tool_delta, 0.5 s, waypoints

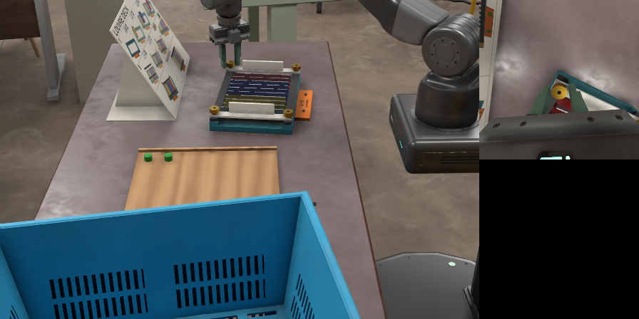R -48 890 1991, 0 100 0, 91 0 41, 33. Base. Camera 951, -1 53 85, 100 2 0

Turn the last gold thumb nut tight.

R500500499500500371500 B500500500
